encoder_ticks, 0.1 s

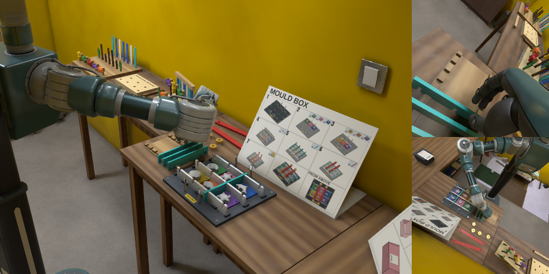R joints 70 64 -87 97 109 -51 -56, 497 -201 69, 0 -1 -100, 23 97 -1, 15, tips 15 32 124, 23 62 126, 7 62 125, -10 40 66, -21 39 60. Torso joints 705. Base. Camera -521 -1031 833, 71 50 -50, 59 -81 2
2839,2773,1060,3154,3292,1465,1410,15,15,32,124,23,62,126,7,62,125,-10,40,66,-21,39,60,705,0,0,2048

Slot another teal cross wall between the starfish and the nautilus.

2833,2769,1060,3151,3290,1472,1407,16,15,32,124,23,62,126,7,62,125,-10,40,66,-21,39,60,705,0,0,2048
